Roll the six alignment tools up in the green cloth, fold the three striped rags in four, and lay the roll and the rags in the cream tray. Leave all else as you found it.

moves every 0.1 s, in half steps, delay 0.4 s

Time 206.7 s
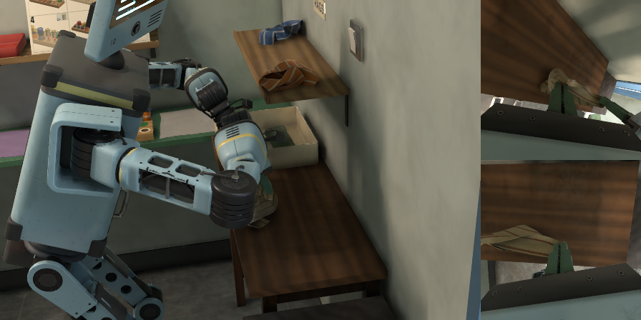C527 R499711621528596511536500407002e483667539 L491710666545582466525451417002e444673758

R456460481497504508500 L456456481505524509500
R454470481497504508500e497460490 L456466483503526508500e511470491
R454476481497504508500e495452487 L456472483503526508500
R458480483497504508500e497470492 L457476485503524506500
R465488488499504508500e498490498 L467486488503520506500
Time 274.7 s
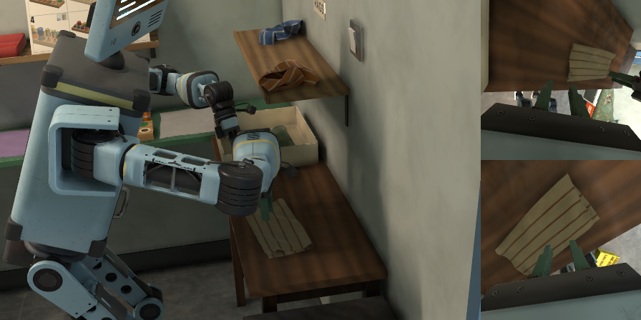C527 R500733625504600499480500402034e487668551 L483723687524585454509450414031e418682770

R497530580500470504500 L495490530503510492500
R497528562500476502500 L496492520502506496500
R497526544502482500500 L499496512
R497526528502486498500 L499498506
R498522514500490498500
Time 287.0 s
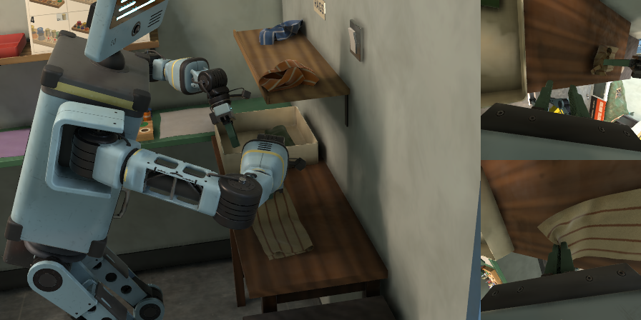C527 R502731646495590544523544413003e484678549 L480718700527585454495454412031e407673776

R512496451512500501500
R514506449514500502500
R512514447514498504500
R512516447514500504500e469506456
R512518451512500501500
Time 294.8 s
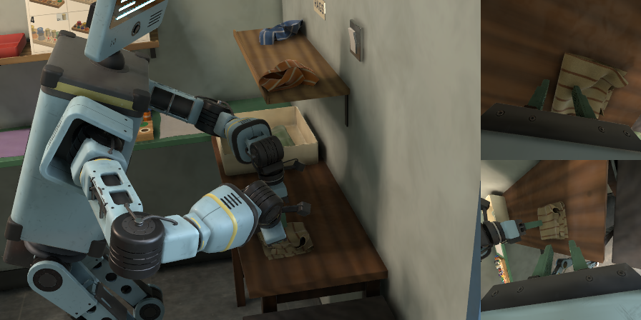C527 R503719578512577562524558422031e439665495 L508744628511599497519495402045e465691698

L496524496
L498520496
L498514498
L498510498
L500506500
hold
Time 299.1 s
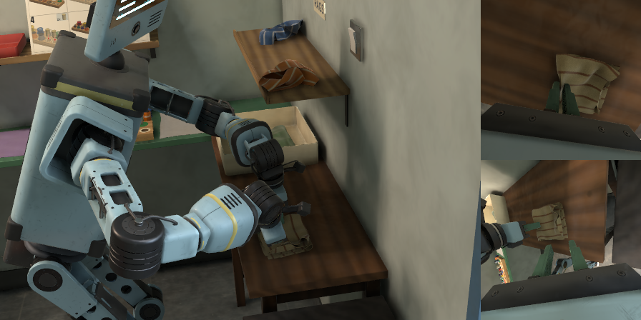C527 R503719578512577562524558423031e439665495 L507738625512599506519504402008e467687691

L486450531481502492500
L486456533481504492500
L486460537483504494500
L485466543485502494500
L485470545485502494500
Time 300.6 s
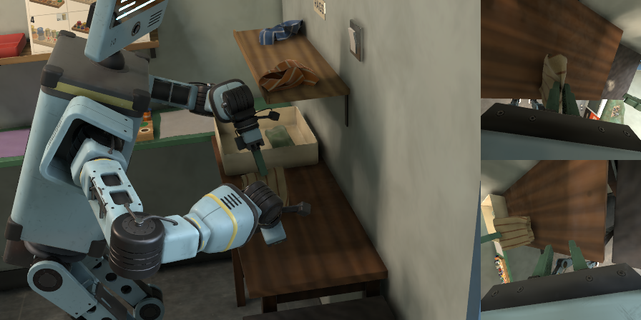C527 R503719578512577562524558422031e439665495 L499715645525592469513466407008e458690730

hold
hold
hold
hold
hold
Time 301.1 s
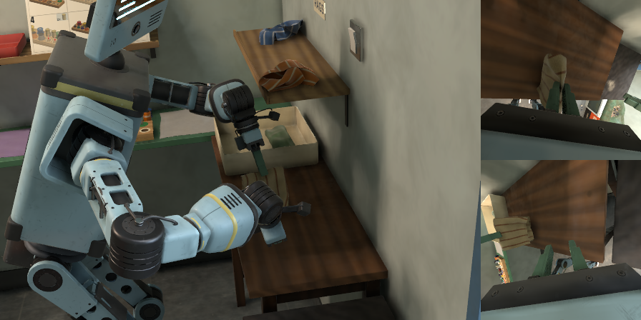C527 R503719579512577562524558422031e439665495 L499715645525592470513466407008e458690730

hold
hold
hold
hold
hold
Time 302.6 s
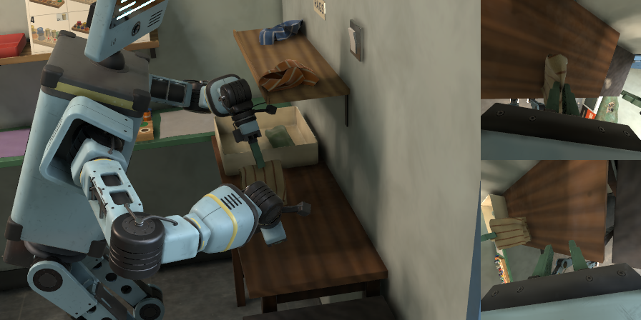C527 R503719579512577562524558423031e439665495 L497713659526588460512456411008e448690745

L488494591492500499500e425468562
L488496589492500499500
L488496589
L488496587496500500500
L489498583
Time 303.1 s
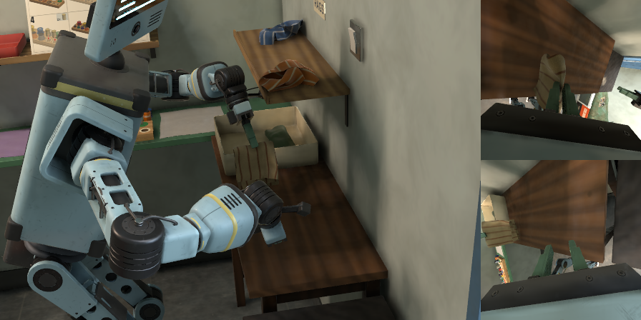C527 R503719579512577562524558423031e439665495 L494710684528583452511447416007e427685764

L489500581
L491500579
L491500578
L489502575
L490504573502500500500
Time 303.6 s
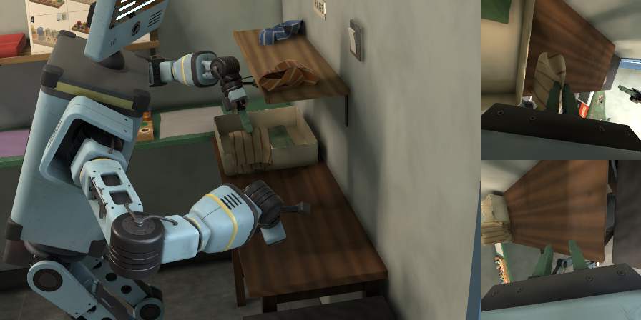C527 R503719579512577562524558423031e439665495 L491709708528581449511444418007e409676775

L492504572504500500500
L490504567504500502500
L491506565504500502500
L493510564504500500500
L493516564506500501500
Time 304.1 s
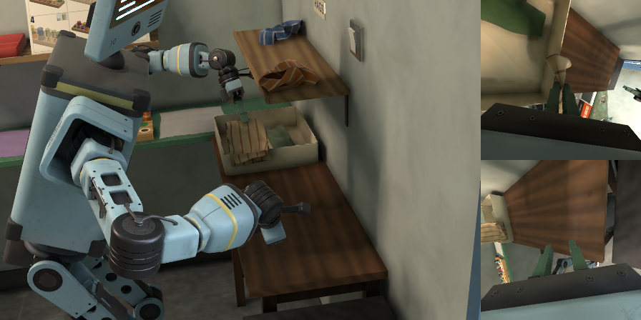C527 R503719579512577562524558423031e439665495 L488710728528582450511445417007e399668778

L493524562508500501500
L493532558508500501500
L496534554508500501500
L496534550508500501500
L495532546508500501500
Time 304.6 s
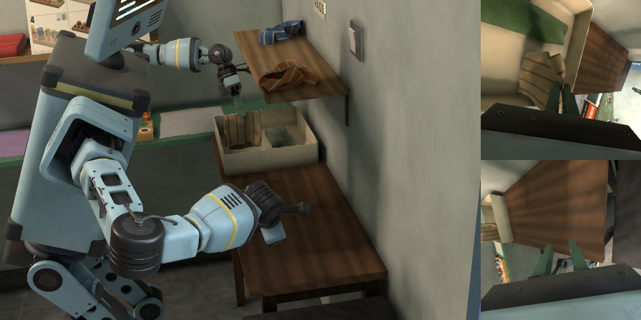C527 R503719579512577562524558422031e439665495 L486714746527584454511449414007e394663779

L495530544508500501500
L496530540506500501500
L497526530504500500500
L498518520504500500500
L499508510
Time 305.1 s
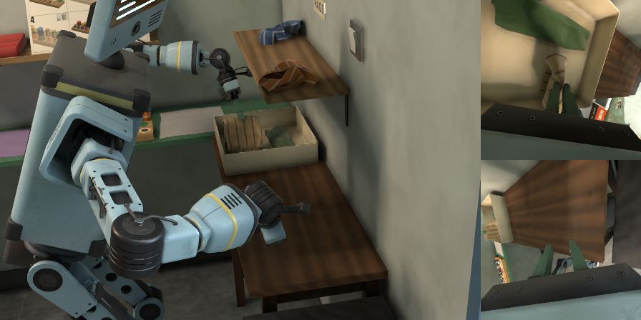C527 R503719579512577562524558422031e439665495 L485723759526588460511456411007e393664779

hold
hold
hold
hold
hold
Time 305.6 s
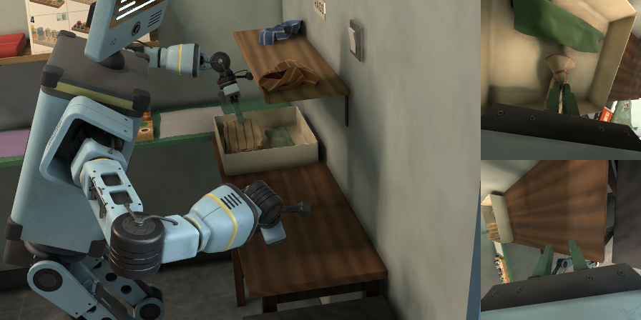C527 R503719579512577562524558422031e439665495 L484727764526589462511458410007e394665779

L499508508
L498518518500500502500
L497526526
L496532534500502504500
L496534536
L498532536500500504500
L496530534500502504500
L498528534502502504500
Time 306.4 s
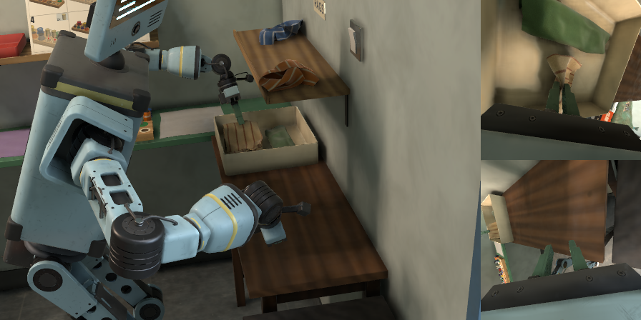C527 R503719579512577562524558422031e439665495 L483732769524589461512458410008e395668779

L498526534502502504500
L499522530504502504500
L499520528504500504500
L499516526504500504500
L500512520
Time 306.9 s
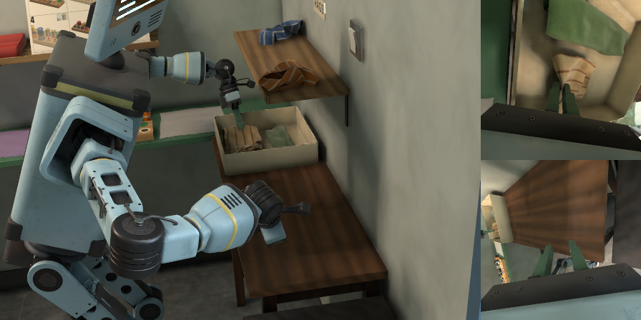C527 R503719579512577562524558422031e439665495 L483740779520590461512458410008e400674777

L499508512502502502500
L499502508
hold
hold
hold
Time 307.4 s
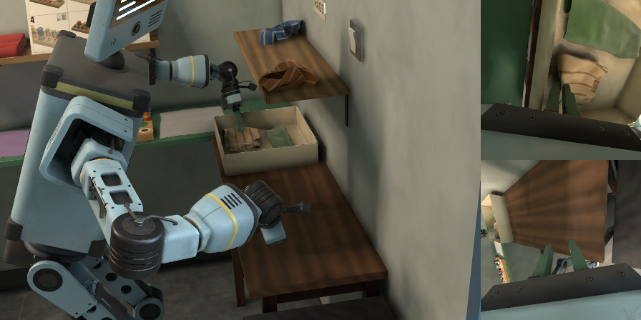C527 R503719579512577562524558422031e439665495 L482744784517591463512461409008e404677776

L500500500500500500503
hold
L500502500500500500512
hold
hold
hold
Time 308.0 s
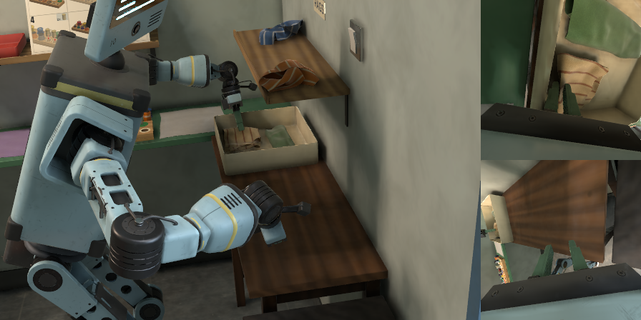C527 R503719578512577562524558422031e439665495 L483744785517591463512461409010e404677776

L500500500
L500496500
L498490504500500500503
L497484508
L495472511
L492456513
L488440513
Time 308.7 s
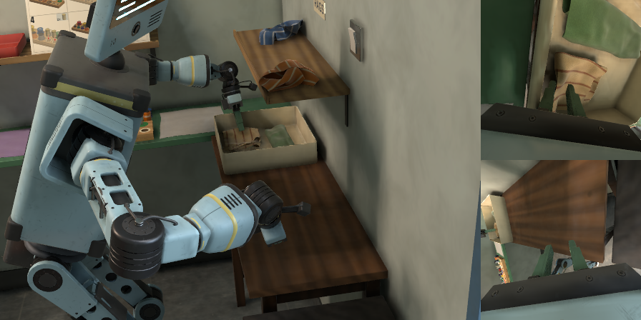C527 R503719579512577562524558422031e439665495 L482744785517592463512461409022e404676776

L485430510
L485432508
L485446504
L490466501
L496486500
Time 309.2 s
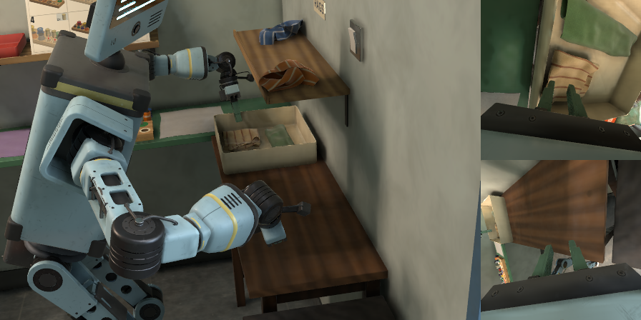C527 R503719579512577562524558422031e439665495 L480732788517592464512461409025e400670778

hold
hold
R499482506494502495500
R499464512489502489500
R500442522482502480500
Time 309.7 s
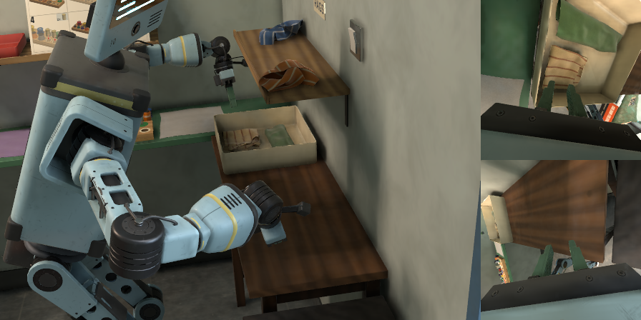C527 R503719578512577562524558422031e439665495 L478722789517592463512461409025e397666779

R501426528479504475500
R500414532477502473500e529482511
R500414534479500473500
R502412536483498474500
R502412538487496476500
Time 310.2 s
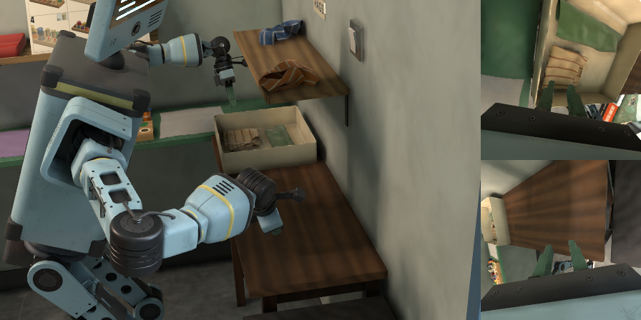C527 R503712581519581556528550418031e440664495 L478722789517592463512461409025e398666779

R501410540489494475500
R503406543491490475500
R505404545493486475500e552470536
R509404545495484473500e546464535
R511406548495484473500
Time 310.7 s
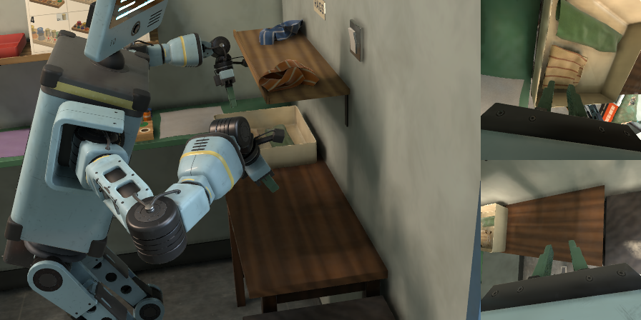C527 R503686591541582540539524411031e453659502 L478722789517592463512461409025e398666779

R511410549495484475500
R510422553497484477500
R512436558500486482500
R511446562502488484500
R513454566502488486500
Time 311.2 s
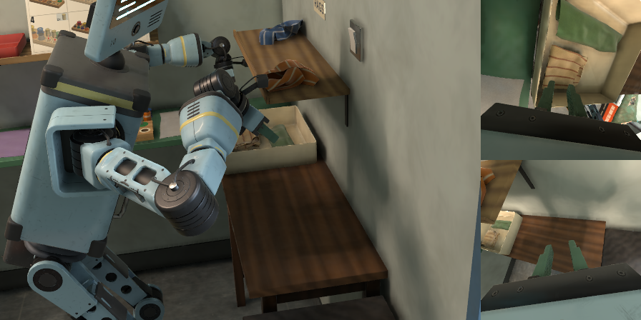C527 R505660604555573541554507416031e467651513 L478722789517592463512461409025e398666779

R514460572503488488500
R517462578505490489500e534480558
R519466583507490491500
R519470585509490493500
R520478589509490495500
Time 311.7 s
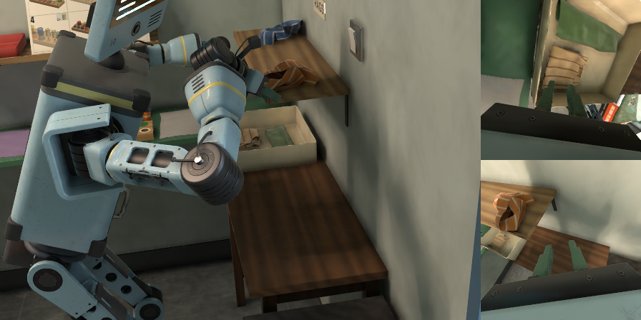C527 R509644620560564548565497424031e478645528 L478722789517592463512461409025e398666779

R522482589509490495500
R518488574508492497500
R512494554508494499500
R507498529
hold
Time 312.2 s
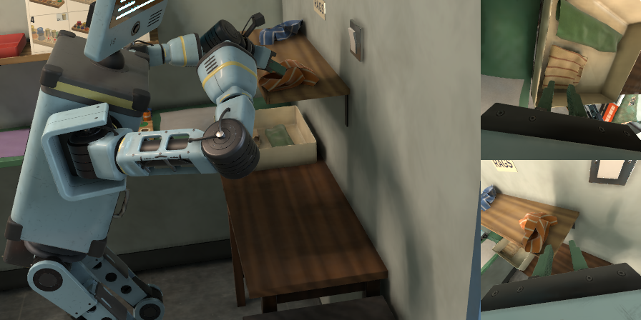C527 R514636644559556558571498430031e486642546 L478722789517592463512461409025e398666779

hold
hold
R508504501498494502505
R518510504496484504510
R528516505496476504500
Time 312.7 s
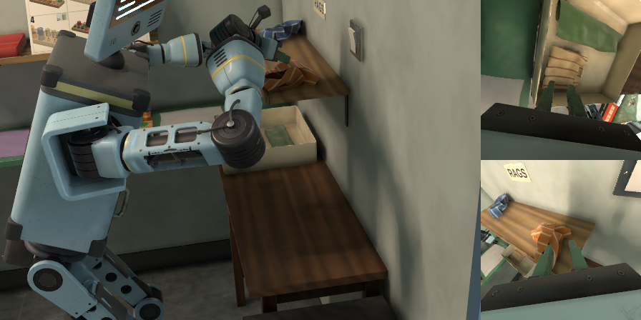C527 R516635653557553563574500433031e488642552 L478722789517592463512461409025e398666779

R534520506496470504503
R535524508493468505500
R533524508493468505500
R531524508494468503500
R531526508494468501500
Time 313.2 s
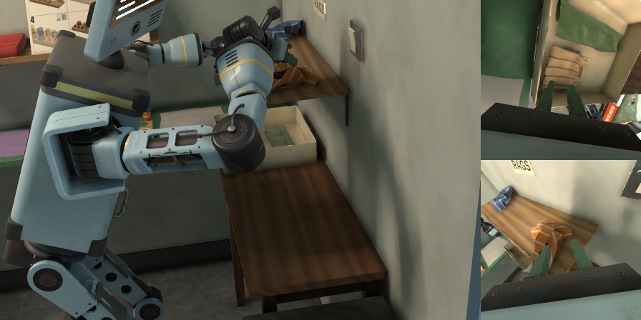C527 R522638655545557569584500446044e488646551 L478722789517592463512461409025e398666779

R533528514492468501500
R532528522492468501503
R531528532492468501500
R528532539492468501500
R520530540494474499500
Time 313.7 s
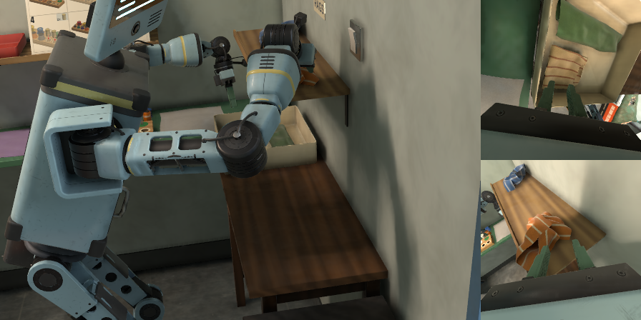C527 R531645657521562576596501473044e489650557 L478722789517592463512461409025e398666779

R514528536496480500500
R509526525498486500500
R504526519498490500500
R501522512
R499514510500498500500
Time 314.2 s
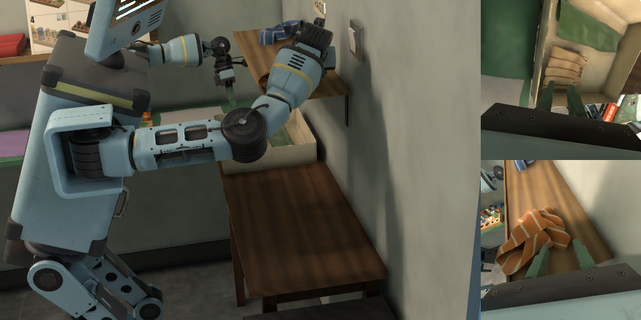C527 R537652667500566575600501499047e490649575 L478722789517592463512461409025e398666779

hold
R502502500500500500497
R502500498500500500496
R500500500
R500500500500500500503
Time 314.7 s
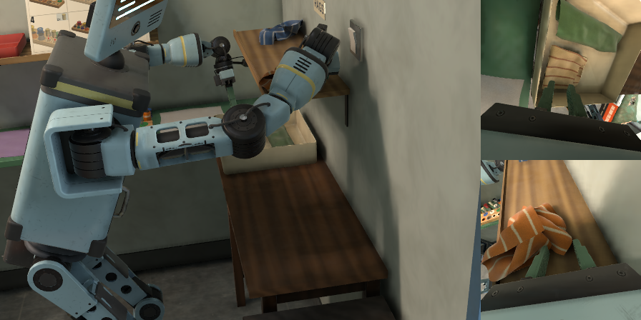C527 R538657670496567574600501505047e490651579 L478722789517592463512461409025e398666779

R500500500
hold
hold
hold
R500504504
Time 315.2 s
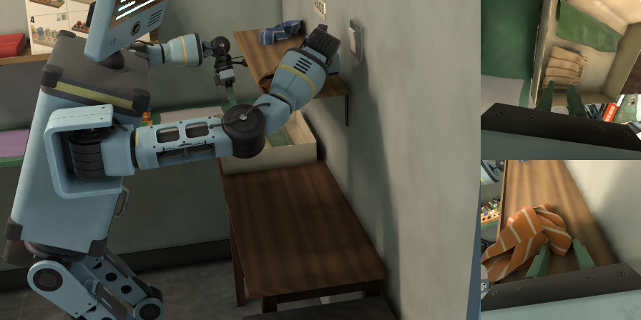C527 R538657670496567574600501505046e490651580 L478722789517592463512461409025e398666779

R501506508500502498500
R501508508
R501510510
hold
R501510508500500500490
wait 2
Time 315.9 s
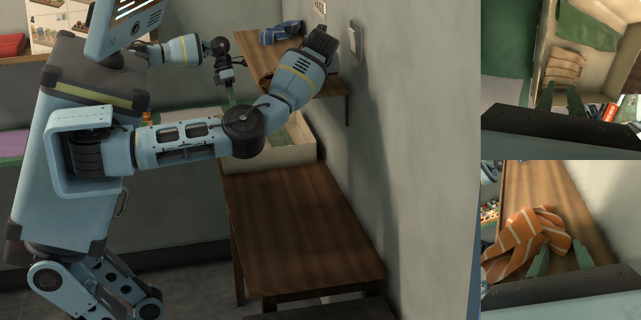C527 R538657670497567574600500504046e490651580 L478722788517592463512461409025e398666779

R503510508
R503510508498500500490
hold
hold
hold
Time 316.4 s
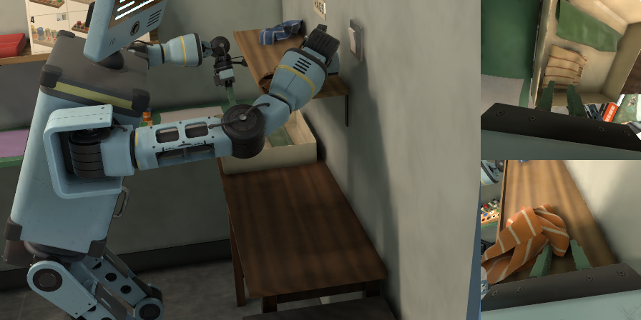C527 R538657671497566575600500504037e490651580 L478722789517592463512461409025e398666779

R499510506500500500490
R499510506500500500490
hold
hold
R501510506500500500491
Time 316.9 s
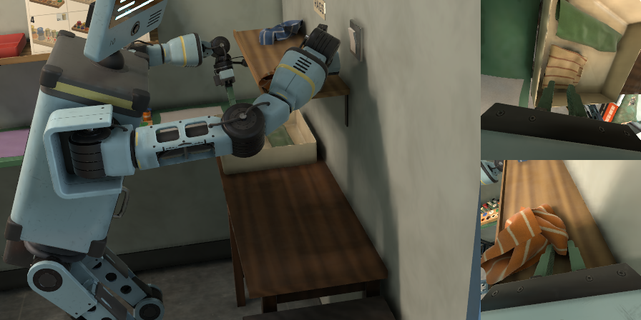C527 R538657671496567574600500505018e490650580 L478722789517592463512461409025e398666779

hold
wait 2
R503510506498502500494
R503510506498500500494
R502510504498500500494
R502510504500500500494
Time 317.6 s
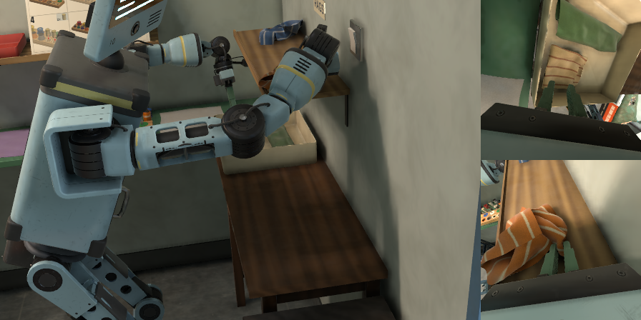C527 R538657671496566575600500505012e490651580 L478722789517592463512461409025e398666779

R504510504500500500495
hold
hold
hold
hold
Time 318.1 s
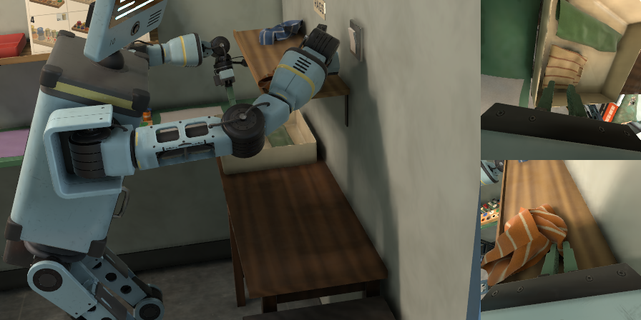C527 R538657671496566575600500504010e490651580 L478722789517592463512461409025e398666779

R502508504
R502504504
hold
R502502504
R502500504
hold
R500496502
R500492500
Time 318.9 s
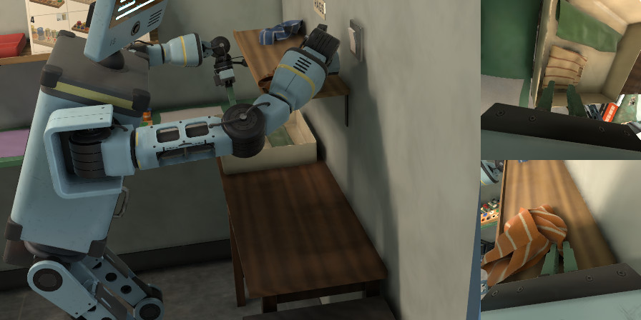C527 R538657671496567574600500504010e490650580 L478722789517592463512461409025e398666779

R500484498
R500480496
R500486496
hold
hold
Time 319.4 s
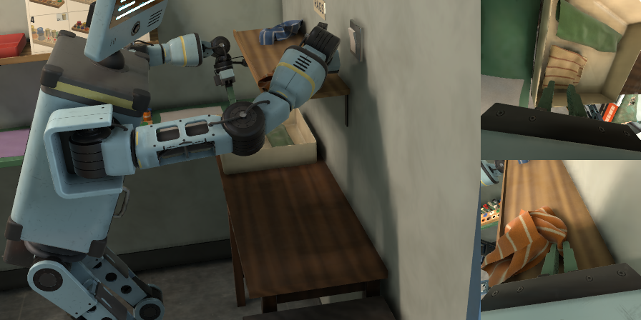C527 R538655671496567574600500504010e490649581 L478722789517592463512461409025e398666779

R500492498 L496496483497500494500
R499482494500502500500 L490490463495500487505
R497470492502504500500 L483482440492500483500
R495460487504504498500 L480478423488500479505
R496454485504506498500 L486478414488500481500
